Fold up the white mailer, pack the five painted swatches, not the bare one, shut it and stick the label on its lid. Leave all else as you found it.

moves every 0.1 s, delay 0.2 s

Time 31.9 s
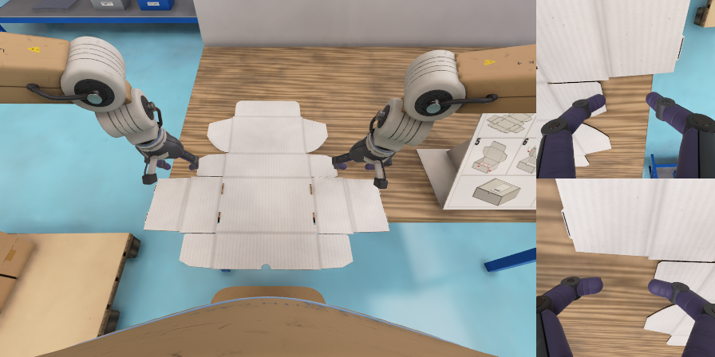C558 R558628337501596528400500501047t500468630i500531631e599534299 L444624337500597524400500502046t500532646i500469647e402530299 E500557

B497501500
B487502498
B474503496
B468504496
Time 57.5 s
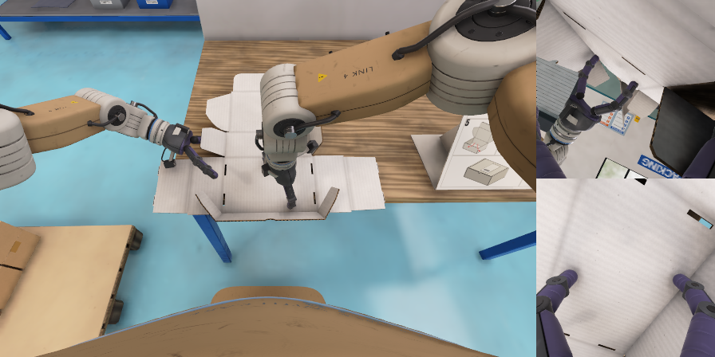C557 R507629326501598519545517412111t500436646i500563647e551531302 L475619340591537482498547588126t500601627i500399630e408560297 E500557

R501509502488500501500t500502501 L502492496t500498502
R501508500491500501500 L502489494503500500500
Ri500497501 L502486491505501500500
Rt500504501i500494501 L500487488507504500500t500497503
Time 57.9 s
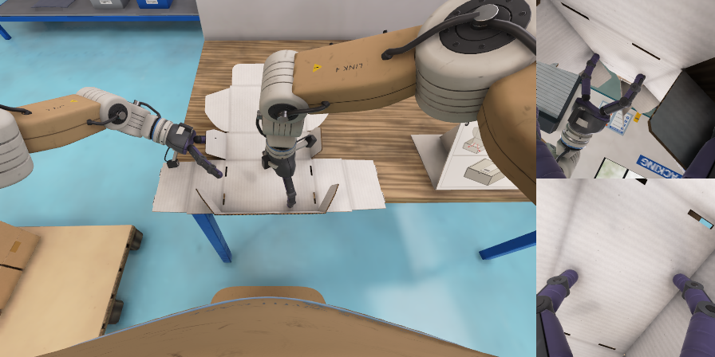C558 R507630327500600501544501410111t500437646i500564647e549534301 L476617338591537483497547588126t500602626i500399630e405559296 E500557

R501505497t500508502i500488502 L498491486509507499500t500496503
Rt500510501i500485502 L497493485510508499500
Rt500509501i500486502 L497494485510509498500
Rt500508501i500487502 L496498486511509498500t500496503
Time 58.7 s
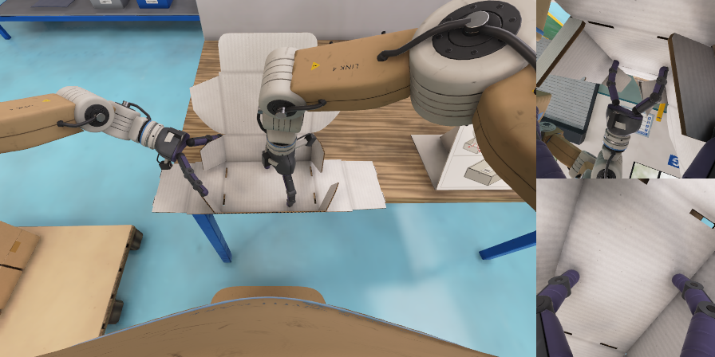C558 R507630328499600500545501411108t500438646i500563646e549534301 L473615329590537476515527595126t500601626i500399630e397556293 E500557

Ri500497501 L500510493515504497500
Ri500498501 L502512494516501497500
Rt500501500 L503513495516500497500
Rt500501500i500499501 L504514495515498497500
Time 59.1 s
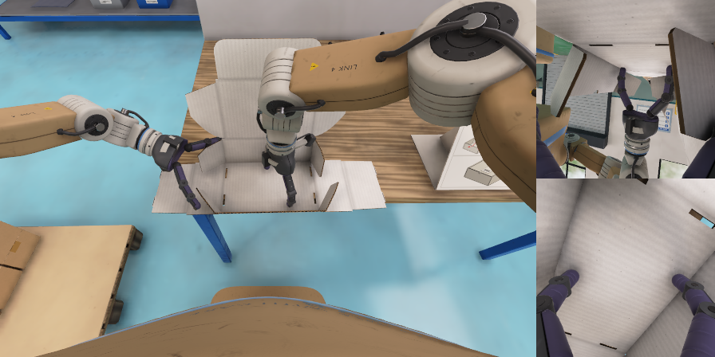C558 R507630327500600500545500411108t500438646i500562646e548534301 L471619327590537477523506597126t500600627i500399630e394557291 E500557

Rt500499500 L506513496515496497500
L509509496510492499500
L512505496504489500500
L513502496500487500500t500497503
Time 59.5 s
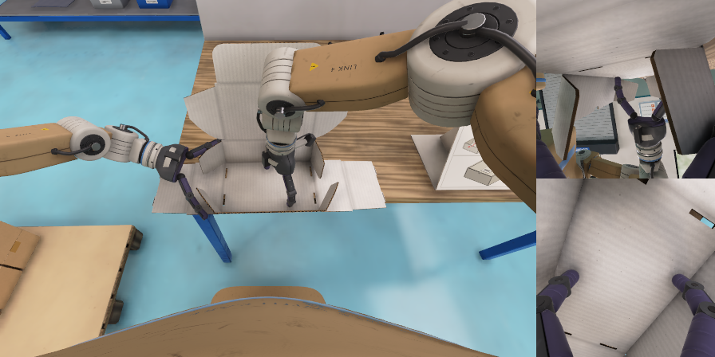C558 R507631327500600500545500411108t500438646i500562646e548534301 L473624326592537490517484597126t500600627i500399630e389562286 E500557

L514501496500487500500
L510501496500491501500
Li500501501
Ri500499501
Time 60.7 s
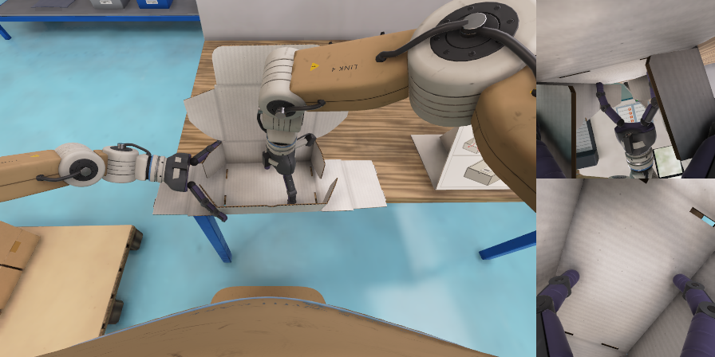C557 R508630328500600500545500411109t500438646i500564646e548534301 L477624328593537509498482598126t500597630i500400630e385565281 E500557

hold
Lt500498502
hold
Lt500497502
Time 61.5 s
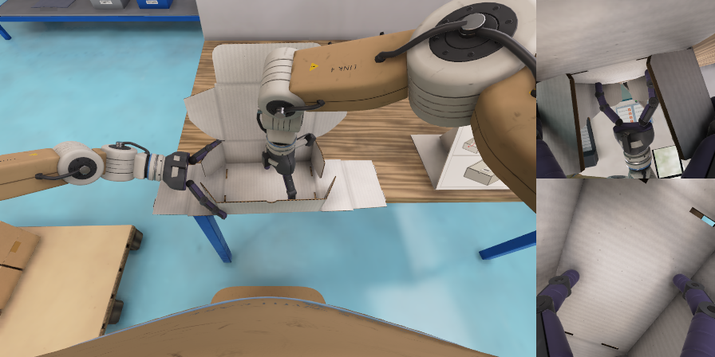C557 R507630328500600500545500411109t500438646i500564646e548534301 L476624328593537509498483598126t500595631i500403632e384565281 E500557

R501501498 Lt500495503i500505503
R501495498 Lt500495504i500506504
R501489498 Lt500494504i500507505
R501485498 Lt500494504i500508505
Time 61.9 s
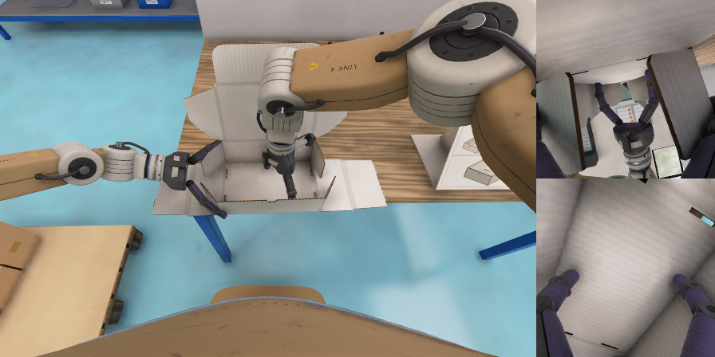C558 R507630327500600500545500411109t500437646i500563647e548534301 L476624328593537509497483598126t500593632i500405633e384564280 E500557

R501487498 Lt500493505i500509506
Ri500501500 Lt500493504i500510505
Lt500492505i500511506
Lt500491505i500512506
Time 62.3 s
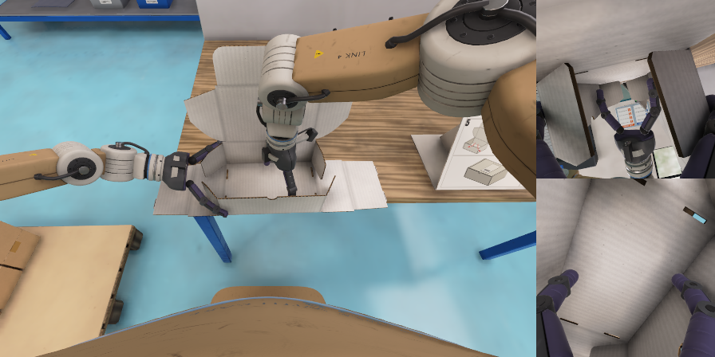C558 R507626327500600500545500410109t500437646i500563647e549531301 L476624328593537509497483598126t500590635i500408635e384564280 E500557

Lt500489506i500516507
Lt500489506i500517507
Lt500490505i500517507
Lt500490505i500516507
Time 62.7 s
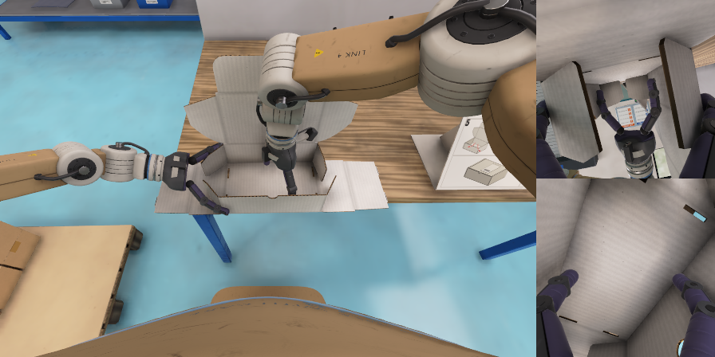C558 R507626327500600500545500410110t500437646i500563647e549531301 L476624328593537509497482598126t500584639i500415638e384564280 E500557

Lt500488505i500518507
Lt500487506i500519508
Lt500486506i500521508
Lt500486506i500523509
Lt500485506i500525509
Lt500484506i500526509
Lt500483507i500528510
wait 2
R506478499500505500500t500507500i500494500
R513458499500509501500t500512500i500489500
R522460500500511505500
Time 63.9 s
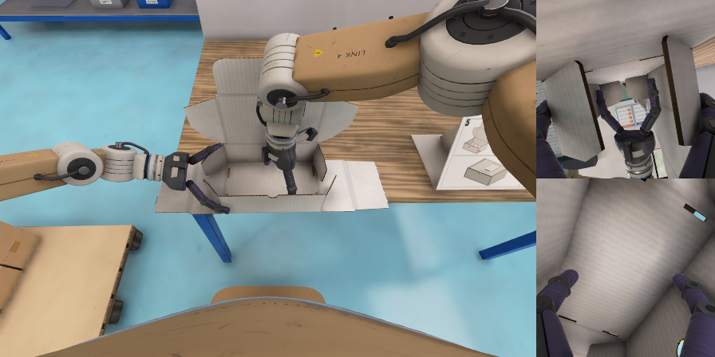C558 R508622327500600500542500409107t500438646i500562647e551528301 L476623328593537509497483598126t500583639i500415639e384564280 E500557

R530472501501512509500t500507500i500490500
R534477501501513512500t500504500i500489499
R534479500500512513500t500504500i500489497
R534481501500511513500t500505500i500489491e561497491
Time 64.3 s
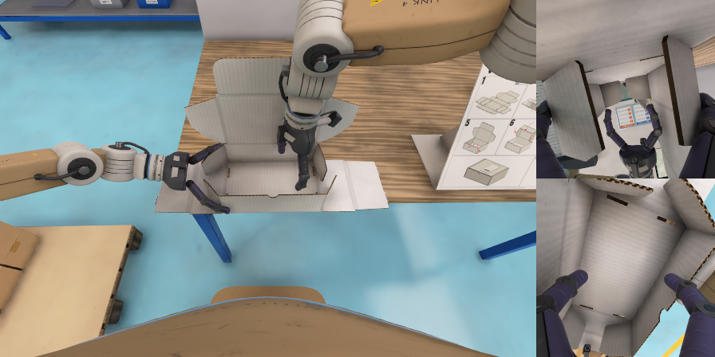C558 R517610328490599502527505404085t500449646i500551647e573521303 L476623328593537509497483598126t500583639i500415639e384564280 E500557

R535485501499510514500t500507496i500494493e560501486
R536497500496508515500t500508494i500496494
R537508500494505515500t500508491
R537513501493504516500t500504501i500493497
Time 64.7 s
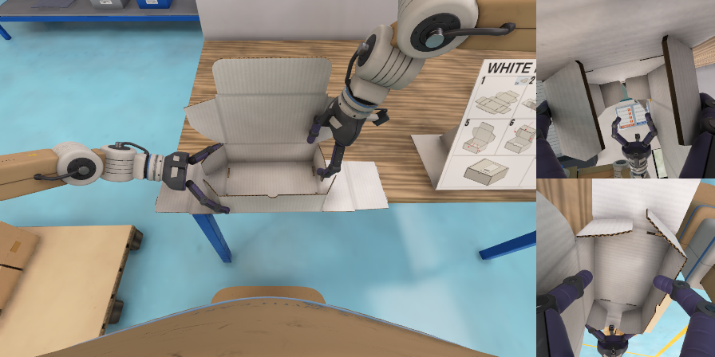C558 R531603329471595505510508401065t500456644i500538639e600522297 L476624328593537509497483598126t500583639i500416639e384564280 E500557

R534512501494504515500t500507505i500485496
R523507500496503509500t500511504i500480494
Ri500487496
R500499499500500501500t500506497i500496499
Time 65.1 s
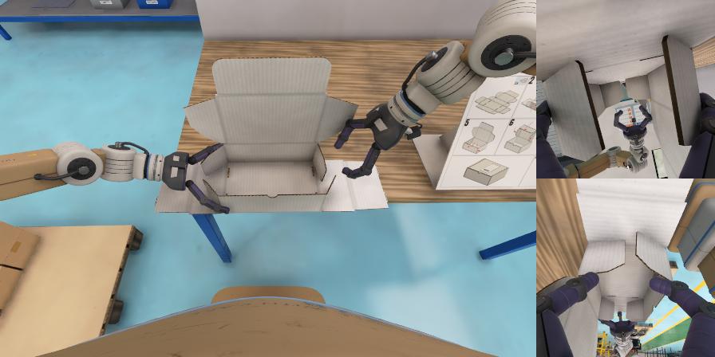C558 R546608329450587499502500400041t500467644i500524634e615531289 L476623328592537509497483598126t500583639i500416639e383564280 E500557

Rt500491494i500517505
Ri500518505
hold
hold
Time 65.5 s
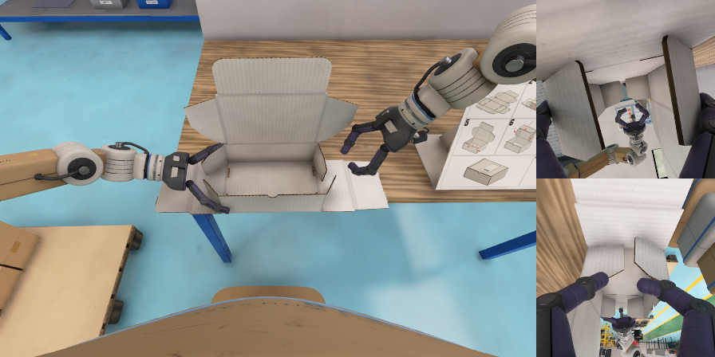C558 R546608329449586499502500400049t500465639i500531637e616531289 L476624328592537509497483598126t500583639i500416639e384565280 E500557

R499499499t500499499
R498499499t500500499
R498499499
hold
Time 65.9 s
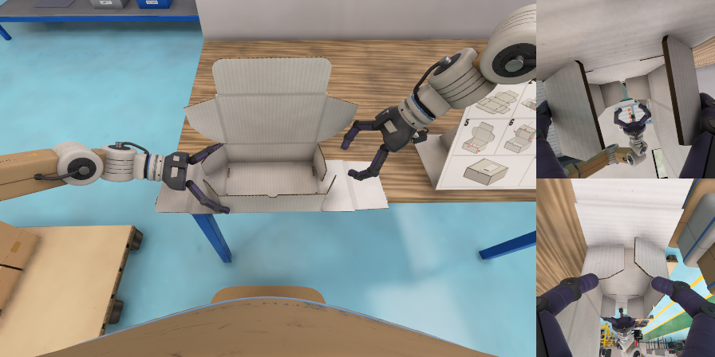C558 R546609329450586499502500400058t500462637i500536638e616531289 L476624328592537509497483598126t500583639i500416639e384565280 E500557

hold
hold
R501518498
R500535497500501500500
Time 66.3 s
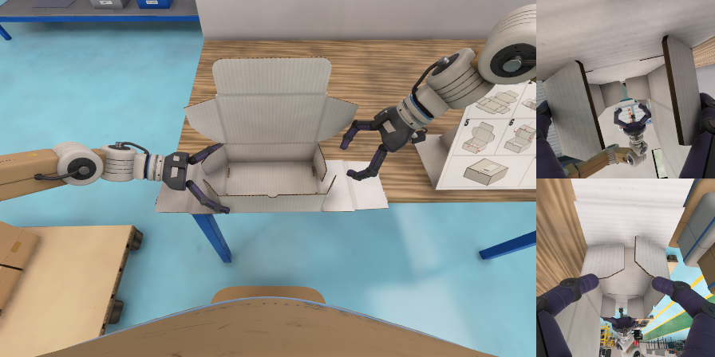C558 R545609329450586499502500400058t500462637i500537638e615531289 L476624328592537509497483598126t500583639i500416639e384565280 E500557

R495528497
R489512498
R491503499 Lt500484506
R497500499
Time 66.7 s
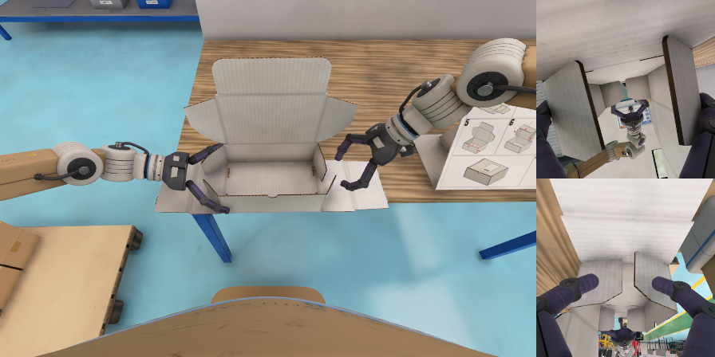C558 R542620329450586499502500400058t500462637i500537638e613538291 L476624328592537509497483598126t500583639i500416639e384564280 E500557

hold
Li500529510
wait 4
R501498499
hold
hold
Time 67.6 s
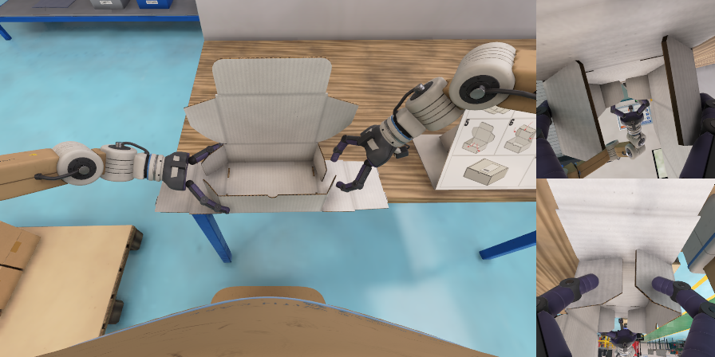C558 R542620329450586499502500400058t500462637i500537638e613538291 L476624328592537509498483598126t500584639i500416639e384564280 E500557

R500499498
Lt500492504i500514506
R499499499 Lt500501500i500500501
R493499499 Lt500502498i500498498
R486499499 Lt500504497i500496498
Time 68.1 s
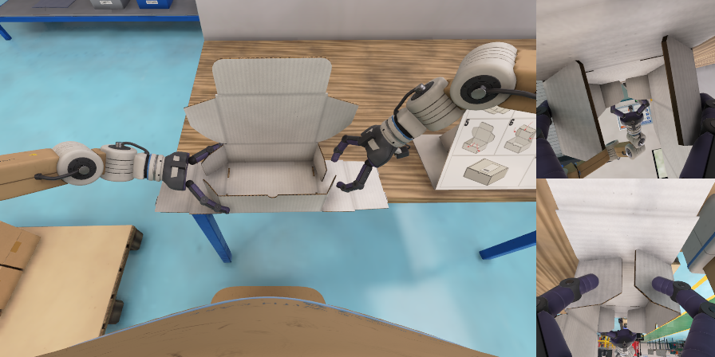C558 R542620328450586499502500400058t500462637i500537638e613538291 L476624328592537509498483598126t500584639i500415639e384564280 E500557

R481499498
R479498498
R483498498
R492499499500500500500 Lt500499500
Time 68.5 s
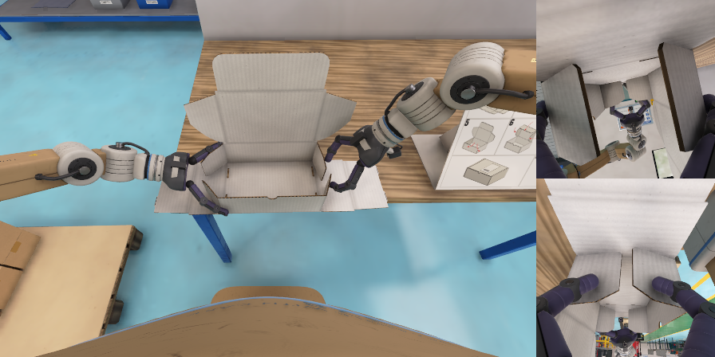C558 R535620328450586499502500400058t500463637i500537638e609539294 L476624328592537509498483598126t500590635i500409636e384565280 E500557

Li500503501
Lt500498501
hold
Ri500500499 Li500511506
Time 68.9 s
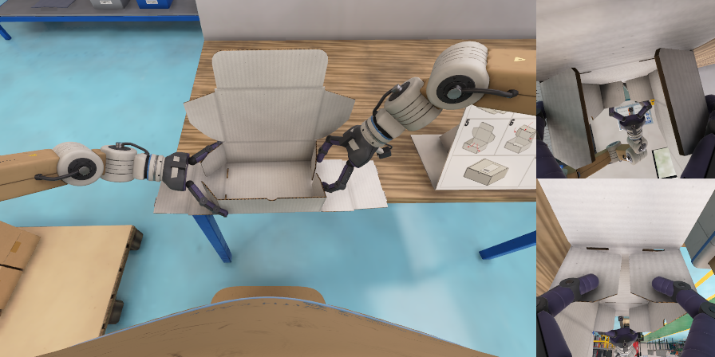C558 R533620328450586499502500400058t500462637i500537637e607539295 L476624328592537509497483598126t500590635i500409635e384565280 E500557

Lt500491505i500524511
Lt500483508i500535513
Ri500501500 Lt500483508i500530510
Lt500483508i500528509
Ri500502501
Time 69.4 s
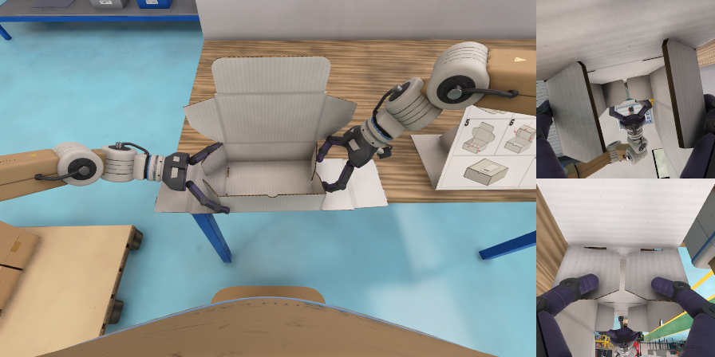C558 R533620328450586499502500400057t500462637i500536636e607539295 L476624328592537509498483598126t500586637i500418640e384564280 E500557

Li500527509
Ri500502501 Lt500483507
Ri500502501
hold
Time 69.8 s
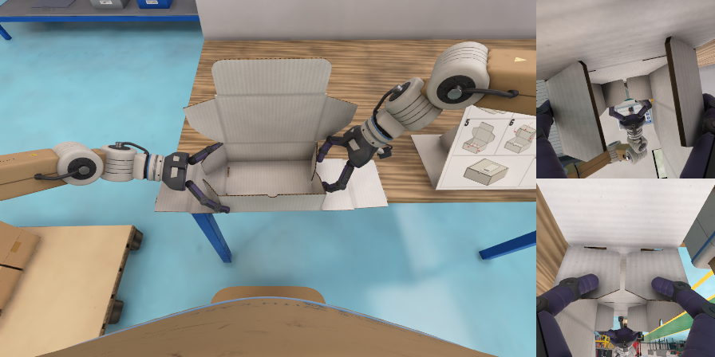C558 R533620328450586499502500400057t500463637i500536637e607539295 L476624328592537509498483598126t500586638i500418640e384564280 E500557

Ri500502501
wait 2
R508496499i500503501
R517491499
R526482499i500501500e515485492
R530476499i500499499
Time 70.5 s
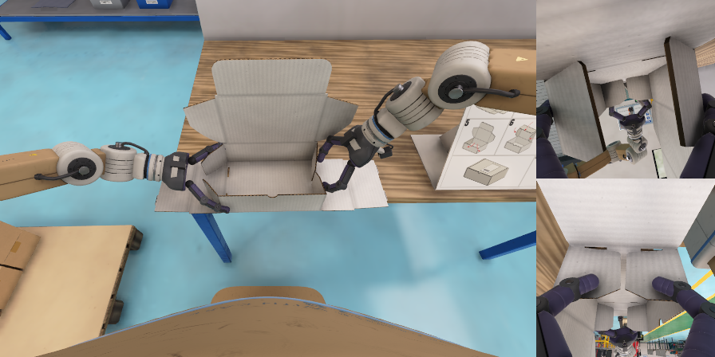C558 R536619328450586499502500400060t500463637i500539638e610538293 L476624328593537509498483598126t500585638i500417640e384564280 E500557

R520483499i500498499
R507494499
Ri500499500
hold
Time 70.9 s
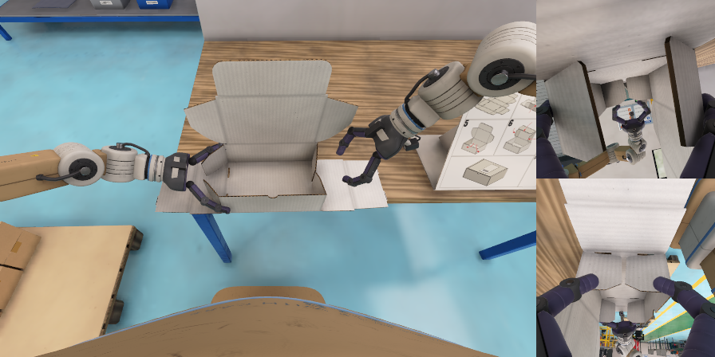C558 R544613328449586499502500400059t500462637i500538637e615533290 L476624328592537509498483598126t500585638i500417640e384565281 E500557

R500498499501499500500
R504497498505494500500
R507495496509488500500
R509494495511485501500
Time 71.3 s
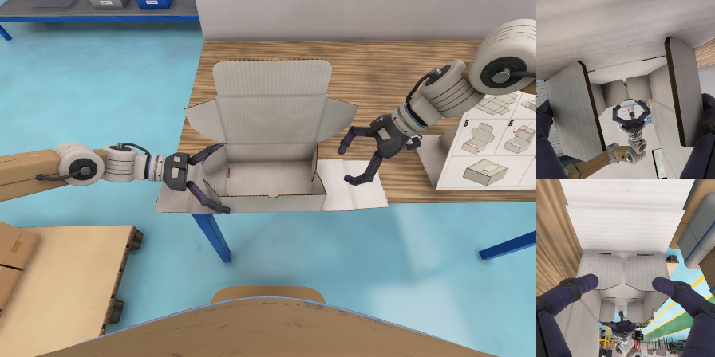C558 R545612328450586500503501400058t500462637i500537637e616533289 L476624328592537509498483598126t500585638i500417640e384565280 E500557

R509494496512485501500
R509494496512485501500 Lt500483507i500527509
R508494496511485501500
R508494496511485501500
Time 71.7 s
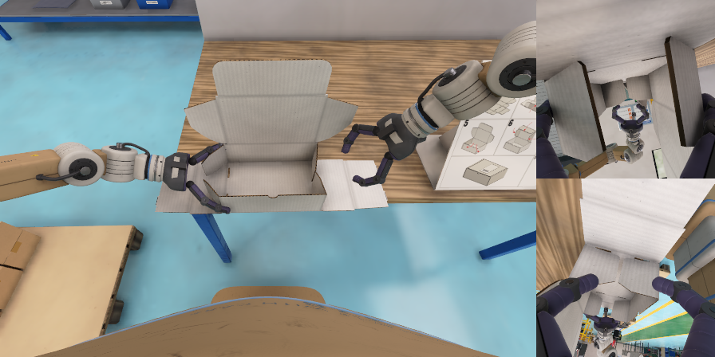C558 R548611327449586503524518405058t500462637i500537637e620532285 L476624328592537509498483598126t500585638i500417640e384565280 E500557

R509494496512485501500
R509494495512485501500
R509494495511485501500
R509494496511485500500
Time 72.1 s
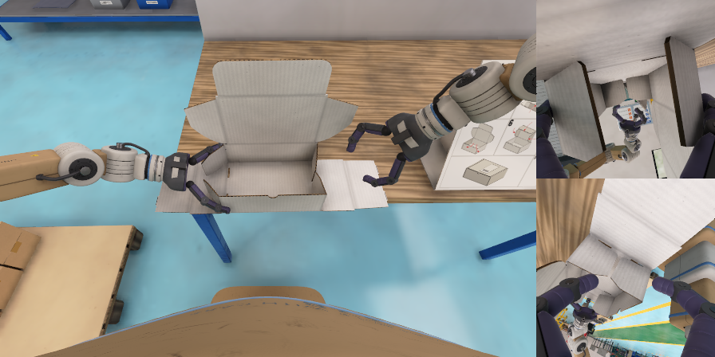C558 R553608326446584506547536419058t500462637i500537637e625531281 L476624328592537509497483598126t500585638i500417640e384565280 E500557

R508495496511486500500
R508495496511486501500
R509494496512485501500
R509494496512485501500
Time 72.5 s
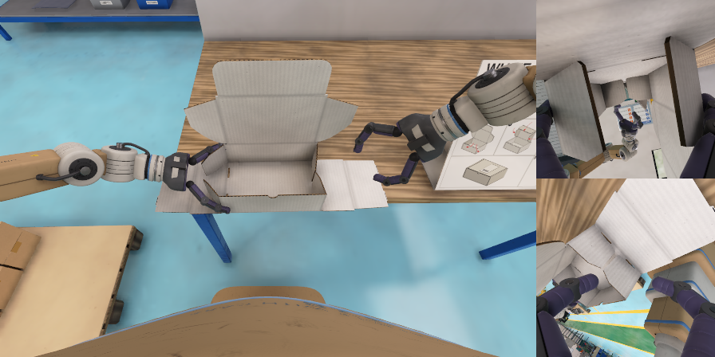C558 R556607325444583508561547436058t500462637i500537637e628530276 L476624328592537509497483598126t500585638i500417640e384565280 E500557

R508494496511485501500
R508494496511485501500 Lt500482507i500526508
R509495496511485501500
R510497495511486501500
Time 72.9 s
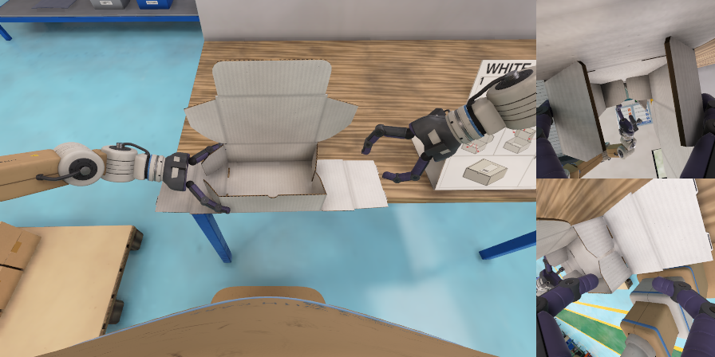C558 R560604323440580509573558464058t500462637i500537637e631530272 L476624328592537509497483598126t500585638i500417640e384565281 E500557

R512503494512486501500
R517519489513487503500
R523535484513487505500
R527542481513488505500
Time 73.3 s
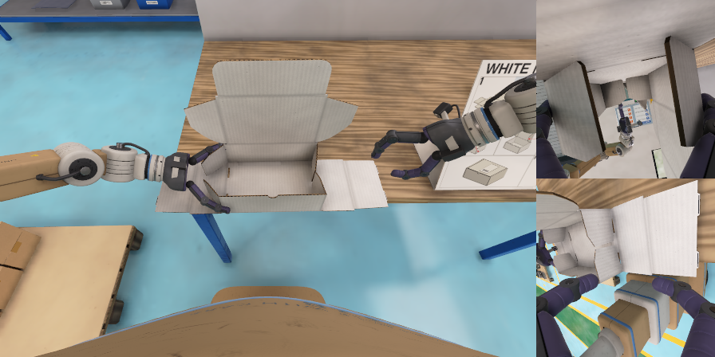C558 R566607321436576510576564491058t500462637i500537637e635533266 L476624328592537509497483598126t500585638i500417639e384565280 E500557

R525543483513489505500
R513546488510493503500e498516504
R500546493505496501500e492518514
R485529496e491515516
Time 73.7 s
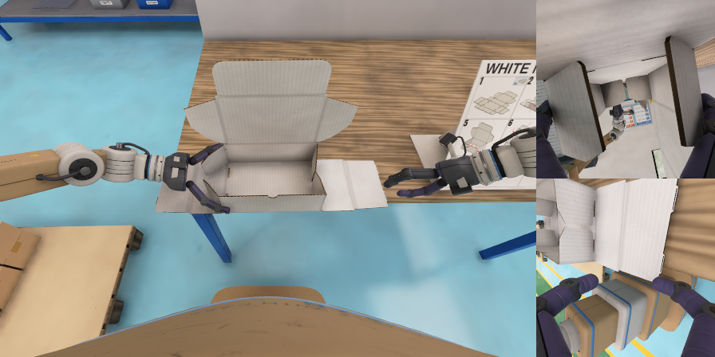C557 R575627314429570512571569514058t500462637i500537637e637541262 L476624328592537509497483598126t500584638i500417639e384565281 E500557

R474509498501500500500
R469499498
R471498498
R483498499
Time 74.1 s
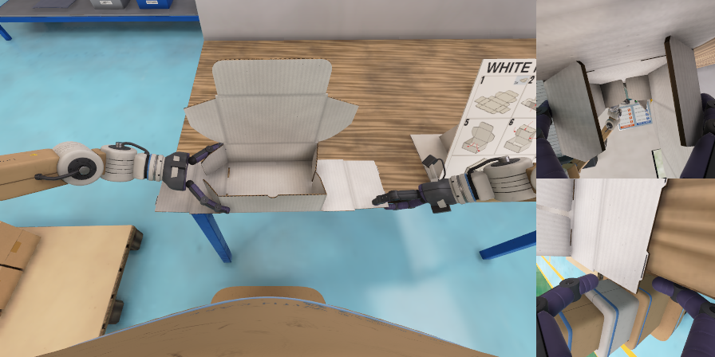C558 R567634313429569512570569517058t500462637i500537637e634545267 L476624328592537509497483598126t500584638i500416639e384565280 E500557

R494498499
hold
hold
R494482499500500502500
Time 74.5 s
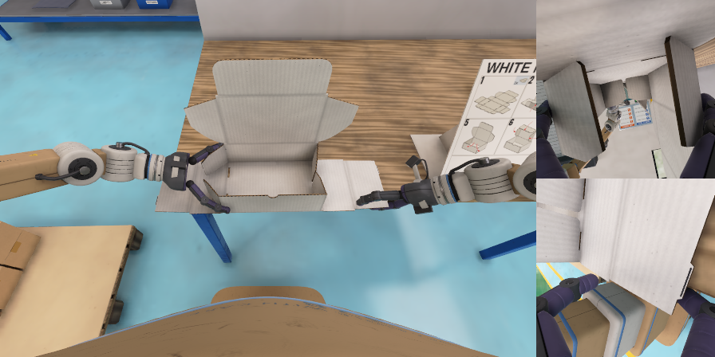C558 R561634313429569513570569516058t500462637i500537637e633545268 L476624328592537509497483598126t500584638i500416639e384565281 E500557

R489466499500499504500
R488460503500499506500
R488461507500498508500
R488462510500497510500
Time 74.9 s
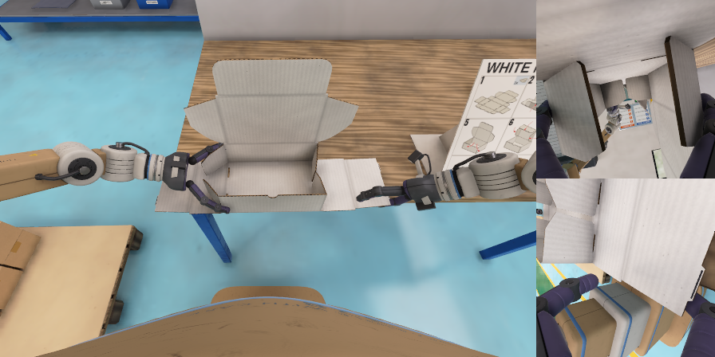C558 R558625313426566512568572517058t500462637i500537637e635542266 L476624328592537509497483598126t500584638i500416639e384565281 E500557

R486463510500497511500
R482464511500497512500
R480469511499498511500i500498500
R486480507500499507500
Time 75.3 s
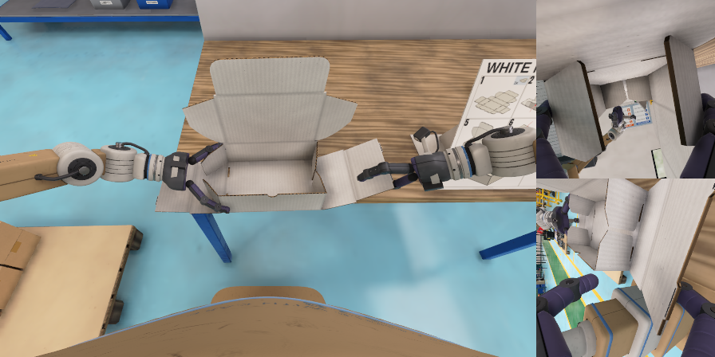C558 R553609318417555510556581519059t500462637i500538637e635540267 L476624328592537509497483598126t500584638i500416639e384565280 E500557

R496493501500499503500i500497500
hold
hold
R499499499
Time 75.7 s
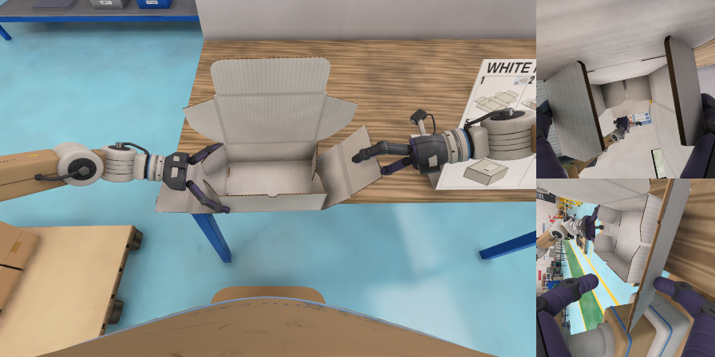C558 R548602320412548507548586519059t500462637i500538637e634540268 L476624328592537509497483598126t500584638i500416639e384565280 E500557

hold
R498498499
R498498500i500498499
hold
R499499499
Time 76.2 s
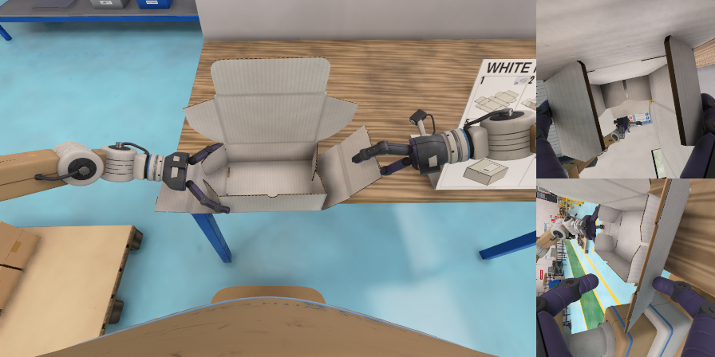C558 R548602320412547507548586519058t500462637i500537638e634540268 L476624328592537509497483598126t500584638i500416639e384565280 E500557

hold
hold
R485489505500499506500 Lt500491504i500512505
R469480511500498512500i500499500e487506519 Lt500499500i500500501
R462482513500497516500 Lt500502498i500498498
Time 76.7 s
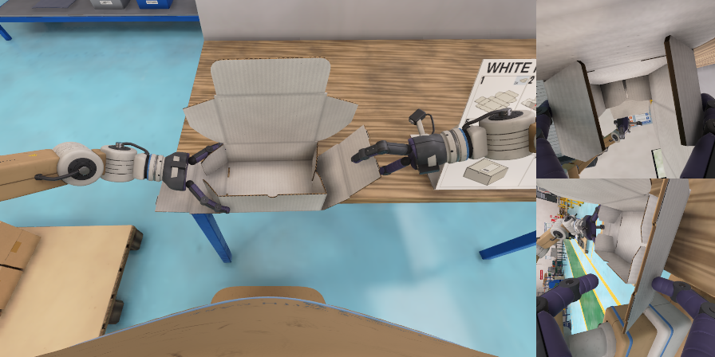C558 R547602321412547507547586519057t500462637i500536637e633541270 L476624328592537509497483598126t500584638i500416639e384565280 E500557

R462489511500497516500 Lt500504497i500496498
R470498507500498513500i500499501
R480505505501499509500i500500501
R494514502501499505500
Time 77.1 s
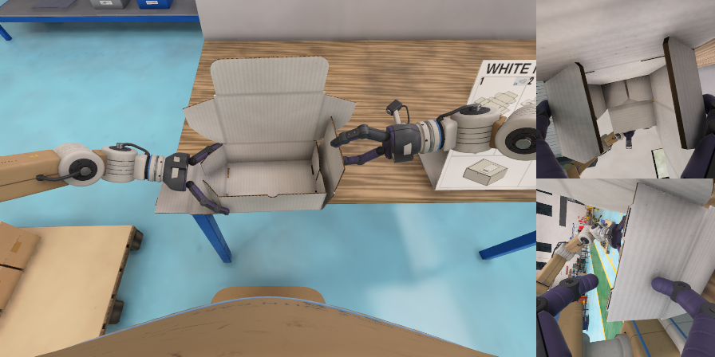C558 R532596326404527503527594520057t500462637i500536637e625548278 L476624328592537509497483598126t500589635i500412637e384565280 E500557

R505519500500500502500
R510522499500501500500i500504501 Li500502501
R509521498500501498500 Lt500498501
R504519498i500506502
